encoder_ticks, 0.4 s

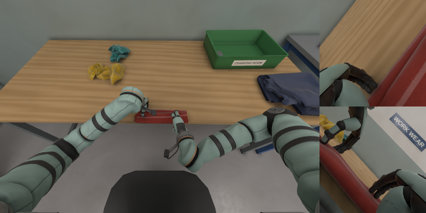R joints 62 40 -101 129 17 -122 149, 400 -67 17, 54 7 -84, 83 11 55, 48, tips 12 9 105, 18 70 105, 3 70 105. L joints 39 25 -39 114 60 -121 89, 452 74 24, -14 2 -99, -98 14 14, 40, tips 13 -13 104, 18 -66 105, 3 -66 105. Torso joints 223. Base. Head 0 48. Camera 147 0 534, 55 0 -84, 0 -100 0
2751,2502,899,3514,2237,665,3744,48,12,9,105,18,70,105,3,70,105,2494,2329,1606,3350,2736,673,3063,40,13,-13,104,18,-66,105,3,-66,105,223,0,0,2048,2048,2595

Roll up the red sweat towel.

2775,2511,896,3503,2240,697,3741,49,13,9,105,17,70,105,3,70,105,2495,2329,1607,3351,2738,670,3065,40,13,-13,105,18,-66,105,3,-66,105,222,0,0,2048,2047,2595
